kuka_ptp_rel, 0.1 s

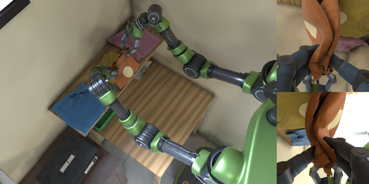R joints -1 62 77 -145 91 32, 745 -54 1304, -7 71 -71, -100 -6 4, 0, tips 0 -10 145, 12 6 147, -12 10 148. L joints 1 58 83 -148 92 37, 739 68 1303, 1 -73 -68, 100 5 -4, 1, tips 0 11 145, 12 -8 148, -12 -7 147. Torso joints 637. Base. Camera 189 541 2493, 29 -34 -90, -81 -58 -4

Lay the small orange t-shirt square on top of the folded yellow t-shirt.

R: PTP_REL {A1 0.01, A2 0.04, A3 -0.10, A4 0.00, A5 -0.06, A6 -0.04}
R: GRIP(0.0)
L: PTP_REL {A1 0.00, A2 -0.01, A3 0.06, A4 0.00, A5 0.03, A6 0.02}
L: GRIP(0.0)
